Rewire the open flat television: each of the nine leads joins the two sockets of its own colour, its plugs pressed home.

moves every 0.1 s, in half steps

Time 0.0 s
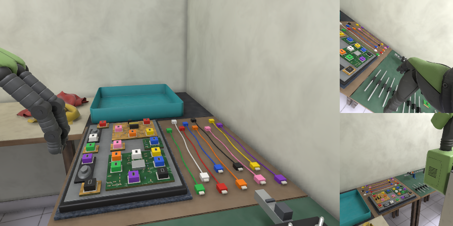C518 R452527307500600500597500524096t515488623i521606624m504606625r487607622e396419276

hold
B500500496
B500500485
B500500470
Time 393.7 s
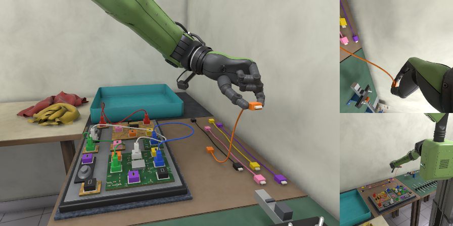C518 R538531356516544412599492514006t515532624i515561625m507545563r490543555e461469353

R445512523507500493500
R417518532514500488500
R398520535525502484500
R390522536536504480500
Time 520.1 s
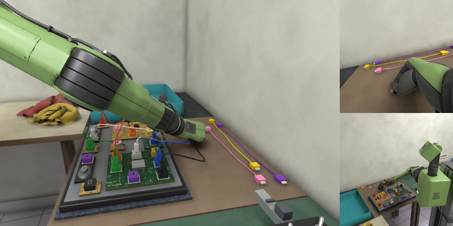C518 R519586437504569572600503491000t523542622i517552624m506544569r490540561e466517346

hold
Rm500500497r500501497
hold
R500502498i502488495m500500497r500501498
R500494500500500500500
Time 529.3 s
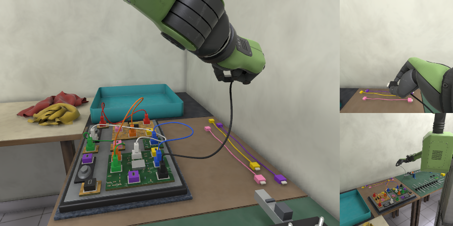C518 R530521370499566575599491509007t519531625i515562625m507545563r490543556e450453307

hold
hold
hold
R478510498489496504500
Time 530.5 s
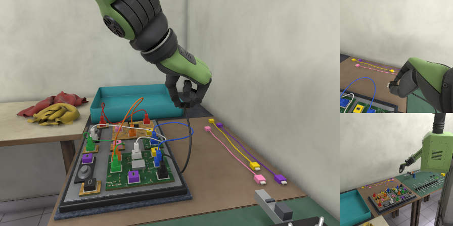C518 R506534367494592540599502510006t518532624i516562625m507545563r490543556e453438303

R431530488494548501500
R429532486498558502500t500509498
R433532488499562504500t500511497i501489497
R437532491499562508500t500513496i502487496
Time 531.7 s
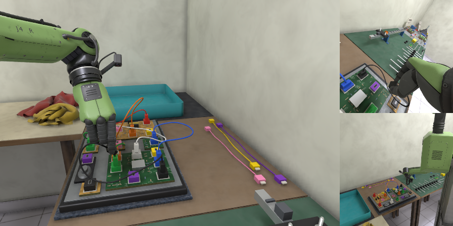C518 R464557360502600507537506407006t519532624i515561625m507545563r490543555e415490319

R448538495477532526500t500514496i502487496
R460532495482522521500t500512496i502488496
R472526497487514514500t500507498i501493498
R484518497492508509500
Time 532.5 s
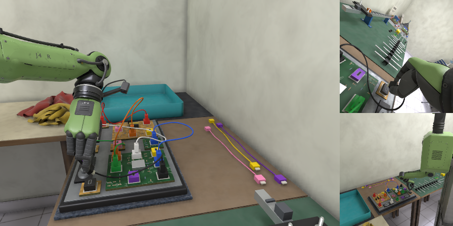C518 R453565358485599493517495402007t519531624i516562625m507545563r490543555e412496332

hold
hold
hold
R494506497504492503500
R489512494507484505500
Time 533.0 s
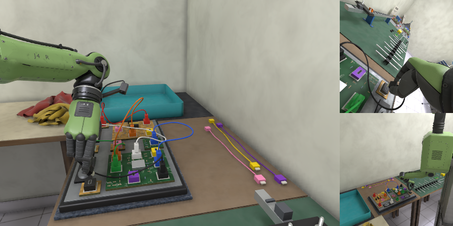C518 R453566358484598494519497402007t519531624i516562625m507545563r490543555e412496331

R487514494505488505500
R490514498501496504500
R494514499
R500512502500500502500
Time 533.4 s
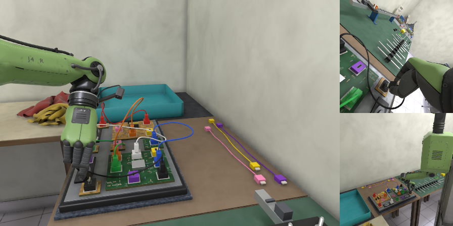C518 R451569357481598495525500403007t519531624i516562625m507545563r490543555e410496330

R500508502
R500506500
R502504500
hold
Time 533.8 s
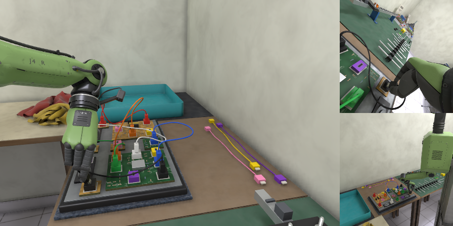C518 R451570357480598495525500403007t519531624i516562625m507545563r490543555e410496331

R504502501
R506502501
R508500501t500509498i501491498r500500501
R510500502t501510497i501489497
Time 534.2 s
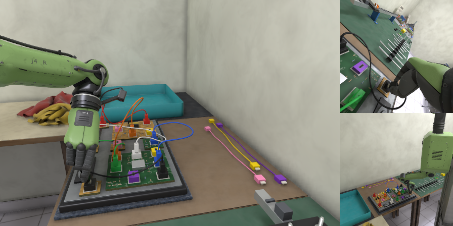C518 R452570358481598495525500403007t518532624i515562625m507545563r490543556e411496332

R510502502500500498500t501512496i502487496
R510502504t502514496i502485495
R511502504t502516495i503484494
R512502502t502517494i503482493
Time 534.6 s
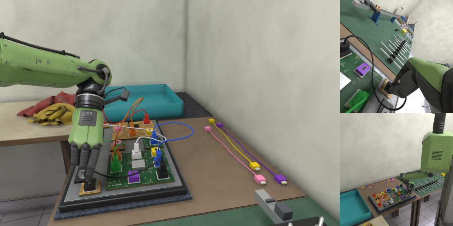C518 R454571358481598495525500403006t518532624i515561625m507545563r490543556e412496333

R510502502
R506502501t503518494i503483494
R502502500i503484494
R498500498
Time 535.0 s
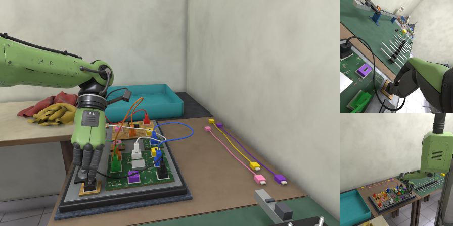C518 R455571358481598495525500403006t518532624i516561625m507545563r490543556e413496333

R496500497
R496500497
hold
R498502500
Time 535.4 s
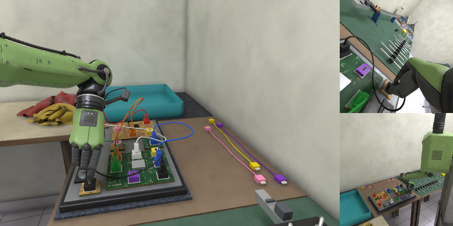C518 R454571358481598495525500403006t519532624i516561625m507545563r490543556e413496333

hold
hold
hold
hold
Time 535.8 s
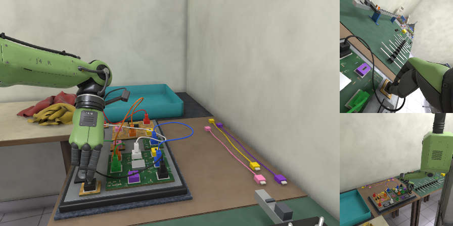C518 R454571358481598495525500403006t520532624i516561625m507545563r490543556e412496333

hold
hold
hold
Rt501527489i504474489
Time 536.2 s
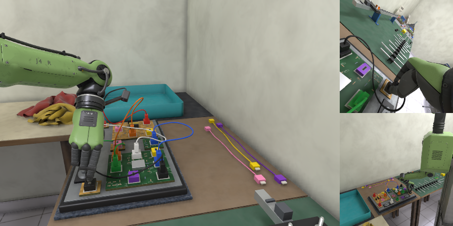C518 R454571358481598495525500403006t520532624i516561625m507545563r490543556e412496333

Rt502531487i506470486
R500502498500496502500t502531486i505470485
R499502496501492504500
R499502496500498502500t502531486
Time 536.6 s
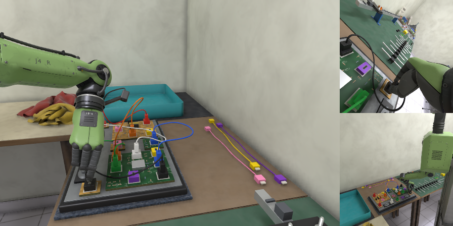C518 R454571358480598495528501404005t520533624i516561625m507545563r490543556e412496332

R499502496494510499500
R498502500497514493500
R493502503504510489500
R494504501510500492500
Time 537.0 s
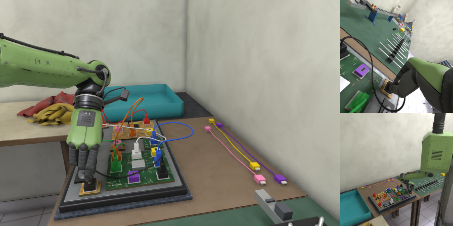C518 R453571358485599497520500402005t520533624i515561625m507545563r490543556e412497332

R496504501511488498500
R500506500501484508500
R509508497490488521500
R505508497492502509500t499530486i506470485
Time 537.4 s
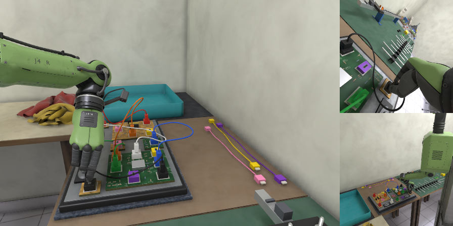C518 R454571358479598495529501404005t521533624i516561625m507545563r490543556e412496332

R494508491505518483500
R491508494505518483500
R497508504492506509500
R502510502491498515500
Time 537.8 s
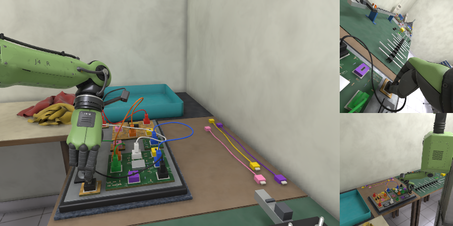C518 R453571358483598496521499402005t520533624i516561625m507545563r490543556e412497333

R499512494504494501500
R495510491509494494500
R495510495504498501500t500531486
R496510497499500506500
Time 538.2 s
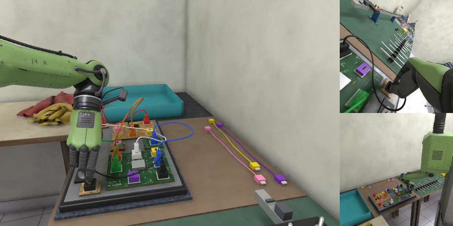C518 R453571358483598497524501403005t519533624i516561625m507545563r490543556e412496332

hold
R499510496500500502500
R497510495
hold
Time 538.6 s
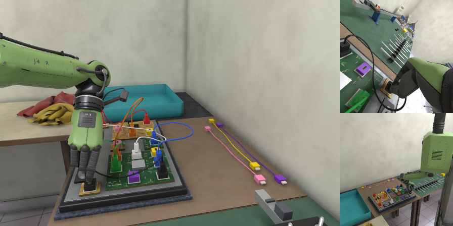C518 R454571358482598496524501403005t519533624i516561625m507545563r490543556e412496332

Rt502534484i507467483
Ri507466483
R499510496497496508500t502535483
R501510494493492515500
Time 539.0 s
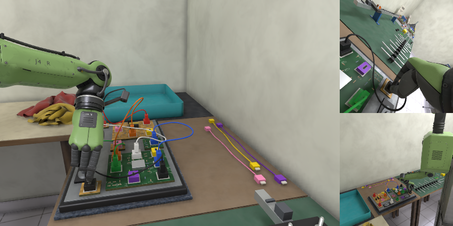C518 R454571358479598495526500404005t519533624i516561625m507545563r490543556e412497333

R497512495497498508500
R490512496504514487500
R491514494505516485500
R497516491495506503500
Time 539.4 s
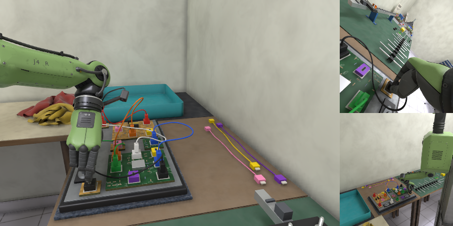C518 R454572358484599496521500402005t518533624i516561625m507545563r490543556e412497332

R499518494494498509500
R495518495504496503500
R493518493506494499500
R494520491501496504500
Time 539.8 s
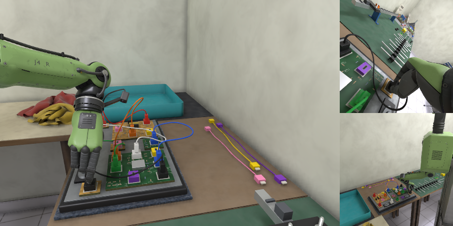C518 R454572358482598496524501403005t518533623i515561625m507545563r490543556e412497333

hold
R497512493497500504500
R495512493
hold
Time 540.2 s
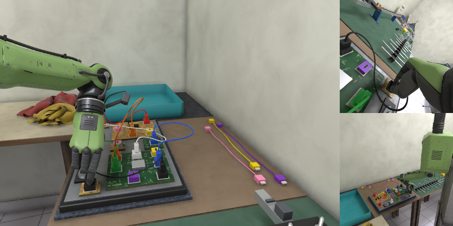C518 R454573358481598495525500403005t518533623i515561625m507545563r490543556e412497333

hold
R495510493
hold
R495512493499494508500t502534484
R497514493497484518500
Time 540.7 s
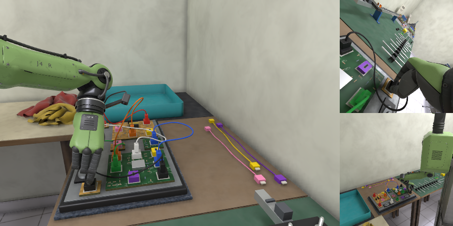C518 R454573358479598495526501404005t518533623i515561625m507545563r490543556e412497334

R497516493498488512500
R493516493502502498500
R492518490503508494500
R492520490500504500500
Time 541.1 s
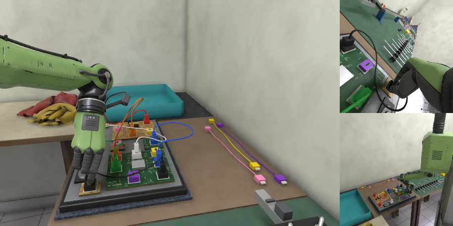C518 R454573358477597495529501404005t518533623i515561625m507545563r490543556e413497334

R494520491
hold
R494520491499500504500
hold
Rt501532485i506468484
R494516491t500516494i503484494
